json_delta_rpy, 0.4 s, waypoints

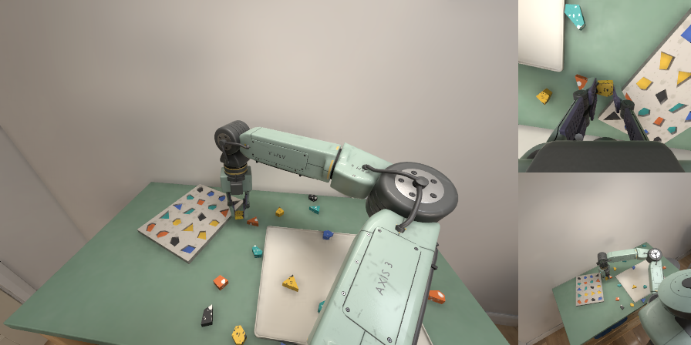R 673 123 70, 0 0 -100, -21 98 0, 26. Base. Camera 245 10 492, 84 10 -54, 11 -99 0

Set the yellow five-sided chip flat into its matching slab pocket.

{"arm": {"position": {"x": -5.2, "y": 53.1, "z": -1.6}, "rotation": {"roll": -0.1, "pitch": 0.2, "yaw": -17.4}, "grip": 0.17}, "base": {"forward": -0.1, "left": -0.1, "turn_left": 0.0}}
